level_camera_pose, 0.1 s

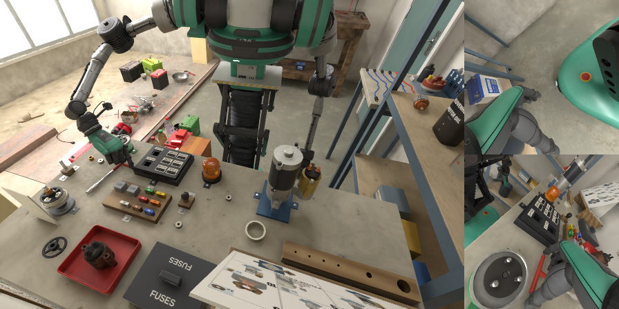R -407 585 555, -4 100 -8, 92 0 -40, 68, tips 15 -10 124, 15 102 125, 6 43 74, -10 40 66, -21 39 60. L 364 958 769, 11 88 46, 19 -48 86, 96, tips 15 12 123, 21 -106 124, 4 -106 125, -13 -107 122, -28 -104 102. Base. Camera 1447, 1 70 72, 100 -1 0
R398646389496600492592500460068t500500500i500500500m500500500r500500500l500500500 L591740442511588546519452586096t500500500i500500500m500500500r500500500l500500500 B500500500

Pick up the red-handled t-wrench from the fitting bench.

R398646389496600492592501460062t500504501i499495501
